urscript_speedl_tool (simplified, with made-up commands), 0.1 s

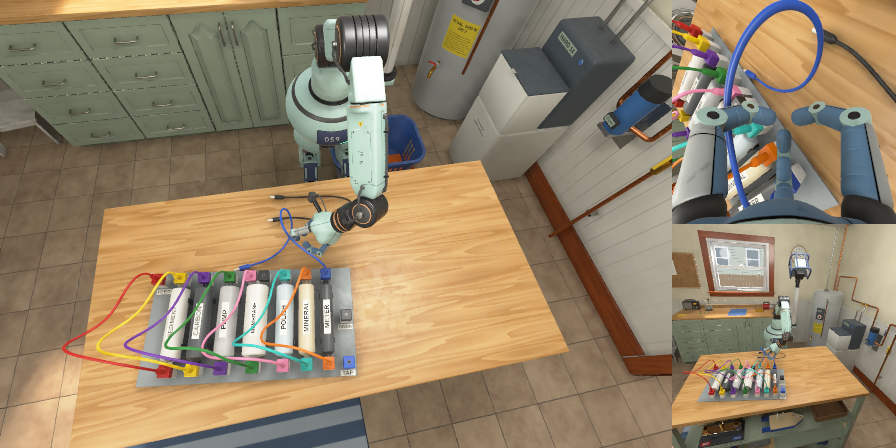R -63 835 358, -68 74 0, 72 66 22, 20, tips 0 -18 133, 15 9 133, -16 9 133. Base. Camera 937, 4 90 44, 100 -4 0

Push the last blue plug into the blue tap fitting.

speedl(in_tool([0.014, -0.032, 0.045, -0.42, 0.06, 0.97]), a=5)
rq_move(219)
set_thumb([0.000, 0.000, 0.000])
set_index([0.000, 0.000, 0.000])
set_middle([0.000, 0.000, 0.000])
set_base([0.000, 0.000, 0.00])
